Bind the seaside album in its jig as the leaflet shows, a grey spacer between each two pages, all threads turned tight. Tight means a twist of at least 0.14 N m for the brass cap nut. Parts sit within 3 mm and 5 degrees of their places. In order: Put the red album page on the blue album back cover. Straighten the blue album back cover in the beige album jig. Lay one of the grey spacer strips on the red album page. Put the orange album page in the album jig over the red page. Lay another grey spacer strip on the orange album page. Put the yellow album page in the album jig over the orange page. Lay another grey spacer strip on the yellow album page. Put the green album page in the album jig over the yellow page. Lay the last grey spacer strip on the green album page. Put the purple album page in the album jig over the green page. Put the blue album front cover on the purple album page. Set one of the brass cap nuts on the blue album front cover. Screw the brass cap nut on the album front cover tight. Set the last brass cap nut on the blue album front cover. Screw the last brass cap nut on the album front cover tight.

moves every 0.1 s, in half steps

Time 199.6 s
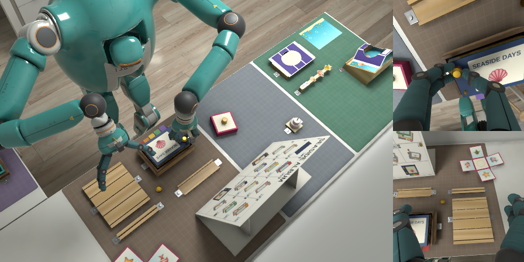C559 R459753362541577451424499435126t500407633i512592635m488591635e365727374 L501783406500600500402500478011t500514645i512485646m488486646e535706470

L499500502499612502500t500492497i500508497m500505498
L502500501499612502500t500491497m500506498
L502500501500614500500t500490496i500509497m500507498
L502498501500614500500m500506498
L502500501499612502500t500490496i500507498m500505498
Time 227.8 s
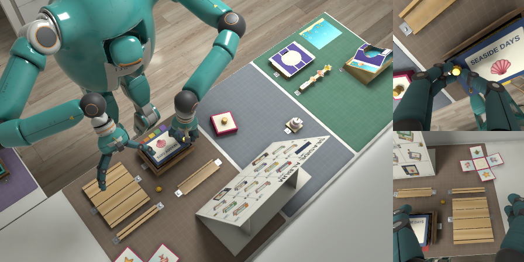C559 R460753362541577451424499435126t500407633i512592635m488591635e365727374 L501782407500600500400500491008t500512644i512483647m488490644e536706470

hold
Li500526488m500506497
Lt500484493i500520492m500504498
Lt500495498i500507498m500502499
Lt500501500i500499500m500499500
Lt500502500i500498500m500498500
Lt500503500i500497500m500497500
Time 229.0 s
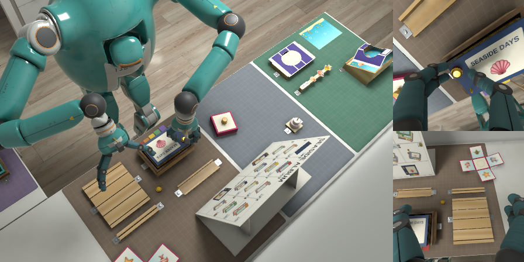C559 R459753362541577451424499435126t500407633i512592635m488591635e365727374 L501783406500600500400500492035t500526645i512474647m488474646e535706470

Li500501500m500500501
Li500501500m500502500
L500498500
hold
L500492500
L500472500
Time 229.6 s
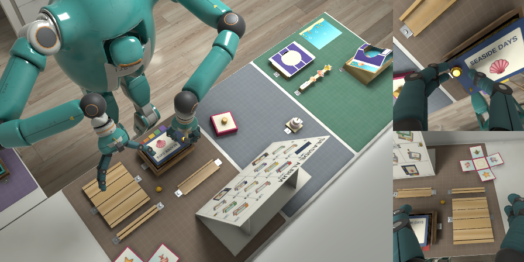C559 R460753362541577451424499435126t500407633i512592635m488591635e365727374 L501781406500600500400500492034t500526645i512475646m488475646e535706470

L501454498498502499500
L500458494491506496500e505466509
L500472489482512492500
L503488484476518490500
L501502481474520489500
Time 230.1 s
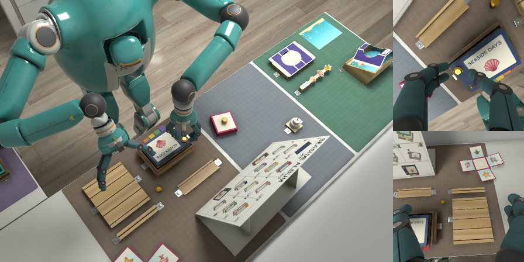C559 R459753362541577451424499435126t500407633i512592635m488591635e365727374 L501773403506599486400506502034t500526645i512475646m488475646e537699472

L502506479472520490500
L502504479470520489500
L502506479471520488500
L502506479472520488500
L501506481472520490500
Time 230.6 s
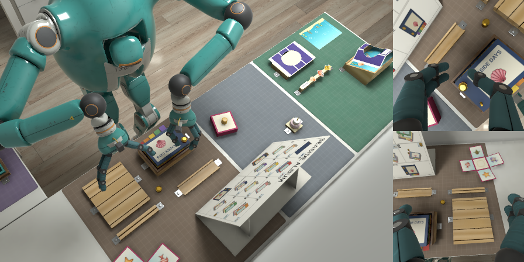C559 R459753362541577451424499435126t500407633i512592635m488591635e365727374 L502774397511590459403519517034t500526645i512475646m488475646e540700476

L503506482472518490500
L502506486478516491500
L499504487483514493500
L499500491489508495500
hold
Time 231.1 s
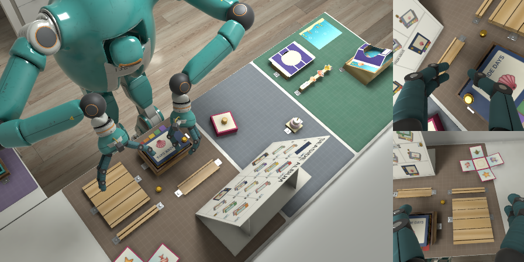C559 R459753362541577451424499435126t500407633i512592635m488591635e365727374 L502775393511582443407529524034t500526645i512475646m488475646e543704479

hold
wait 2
B502498496
B507491485
B513482472
R499504493500500500500 B518475461
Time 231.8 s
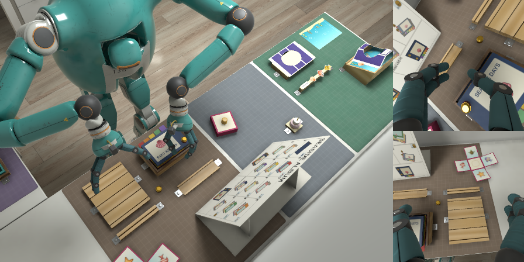C559 R453753357539577449422498438126t500407633i512592635m488591635e359727372 L497775386508582443408529528034t500526645i512475646m488475646e541704470

R496504492 B520473456
B519475459
B514481468
B507489483
hold
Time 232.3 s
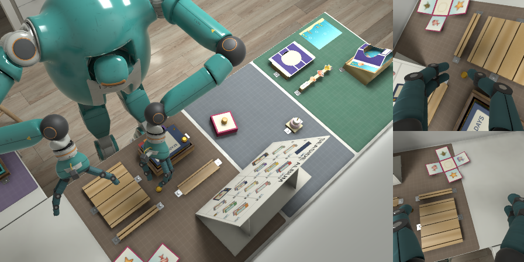C559 R431754339532577445414499448126t500407633i512592635m488591635e340727368 L478775363501582443413529540034t500526645i512475646m488475646e533704442

hold
hold
hold
hold
hold
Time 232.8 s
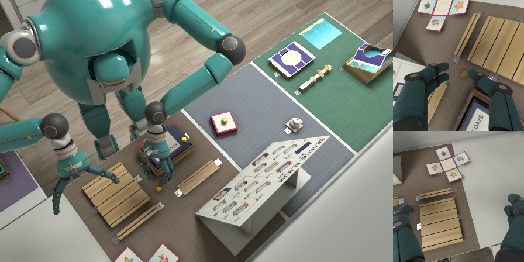C559 R432753340532577444414498448126t500407633i512592635m488591635e340727368 L479775364501582443413529539034t500526645i512475646m488475646e533704442

hold
L500500500502500500500
L500504498511502498500
L503508497519506498500
L503510497527508498500
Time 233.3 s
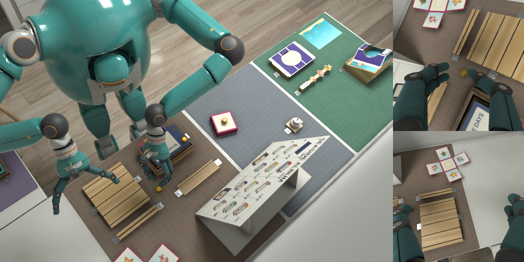C559 R431753340532577444414498448126t500407633i512592635m488591635e340727368 L479776364501586449414527543034t500526645i512475646m488475646e532702441

L503512497531508497500
L503512497533510498500
L501514494535510498500
L501512494535510498500
L501514496533510498500
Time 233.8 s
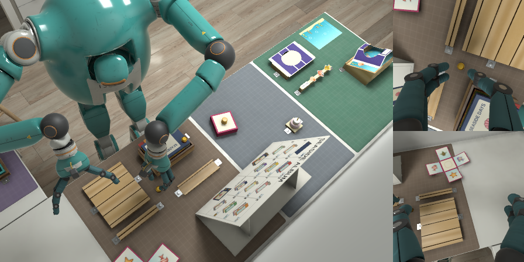C559 R431753340532577444414498448126t500407633i512592635m488591635e340727368 L480780363499597478418512556034t500526645i512475646m488475646e523702434

L503518497531508497500
L501528496529508499500
L501540496521506499500
L500546498511504498500
L500532500
